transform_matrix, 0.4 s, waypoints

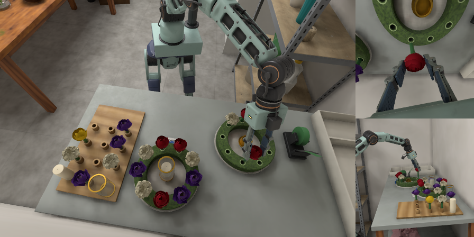R 759 182 161, 42 3 -91, -8 100 -1, 49. Base. Camera 930 -136 716, -52 12 -85, 16 99 4
matrix: -0.905 -0.081 0.418 0.759 -0.076 0.997 0.028 0.182 -0.419 -0.006 -0.908 0.161; gripper: 0.049
base: 0.000 0.000 0.000

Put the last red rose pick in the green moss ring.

matrix: -0.905 -0.081 0.419 0.759 -0.075 0.997 0.029 0.182 -0.420 -0.005 -0.908 0.154; gripper: 0.048
